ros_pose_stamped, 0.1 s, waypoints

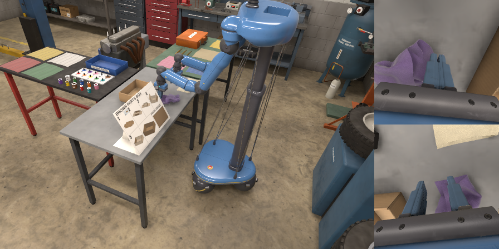R 524 15 98, 14 0 -99, -99 0 -14, 40. L 556 197 53, 6 0 -100, 100 0 6, 3. Base. Camera -237 1626 1093, 28 -73 -62, -91 -40 6
right_pose: {position: {x: 0.5241, y: 0.0152, z: 0.0982}, orientation: {x: -0.704, y: 0.707, z: -0.050, w: 0.049}}
right_gripper: {position: 0.0396}
left_pose: {position: {x: 0.5565, y: 0.1972, z: 0.0528}, orientation: {x: 0.709, y: 0.705, z: 0.021, w: 0.021}}
left_gripper: {position: 0.0025}
base: {forward: 0.0000, left: 0.0000, turn_left: 0.000}

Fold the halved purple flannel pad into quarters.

right_pose: {position: {x: 0.5241, y: 0.0148, z: 0.0980}, orientation: {x: -0.704, y: 0.707, z: -0.050, w: 0.049}}
left_pose: {position: {x: 0.5629, y: 0.2022, z: 0.0548}, orientation: {x: 0.709, y: 0.705, z: 0.022, w: 0.021}}
left_gripper: {position: 0.0000}
base: {forward: -0.0001, left: -0.0001, turn_left: 0.000}
